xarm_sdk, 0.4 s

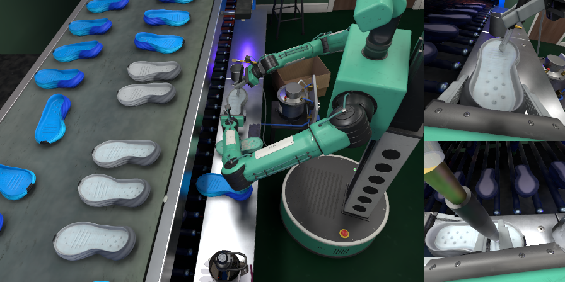R 619 -161 803, 74 30 -60, 39 -92 2, 15. L 594 -46 720, 25 -88 -40, -96 -27 -1, 97. Base. Camera 151 981 1920, 32 -53 -78, -92 -38 -11
right.set_servo_cartesian([618.9, -161.0, 802.6, 178.2, -52.8, 24.2])
right.set_gripper_position(112)
left.set_servo_cartesian([594.4, -45.8, 720.2, -179.3, -66.2, -75.0])
left.set_gripper_position(747)
base.move(0.0, 0.0, 0.0)

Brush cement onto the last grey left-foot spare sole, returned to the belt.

right.set_servo_cartesian([624.2, -188.0, 833.4, 178.3, -52.6, 24.1])
right.set_gripper_position(2)
left.set_servo_cartesian([594.6, -46.0, 720.3, -179.3, -66.2, -75.0])
left.set_gripper_position(702)
base.move(0.0, 0.1, 0.0)
